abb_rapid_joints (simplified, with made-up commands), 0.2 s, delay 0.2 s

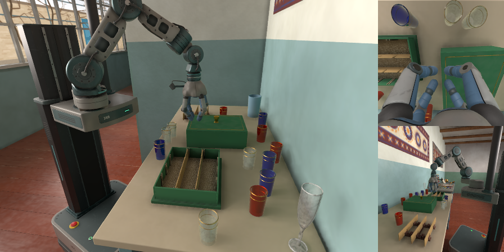R joints 29 -81 31 102 2 46 -19, 460 236 159, 3 0 -100, 35 94 1, 28, tips 0 -23 157, 23 0 157, 0 24 157, -24 0 157. Torso joints 566. Base. Camera 933 -508 481, -52 76 -39, 83 56 -2
MoveAbsJ [29.0,-81.4,30.9,101.9,1.9,46.0,-18.7], v10, fine, tool0;
g_MoveTo 28.5;
Set_thumb [0.0,-23.4,157.3];
Set_index [23.5,0.0,157.3];
Set_middle [0.0,24.1,157.3];
Set_ring [-23.9,0.0,157.4];
Set_torso [565.8];
Set_base [0.0,0.0,0.0];

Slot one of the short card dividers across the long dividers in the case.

MoveAbsJ [16.1,-78.4,36.4,92.9,0.9,50.0,-8.0], v300, fine, tool0;
g_MoveTo 28.4;
Set_thumb [0.0,-23.3,157.3];
Set_index [24.0,0.0,157.2];
Set_middle [0.0,24.7,157.3];
Set_ring [-24.6,0.0,157.4];
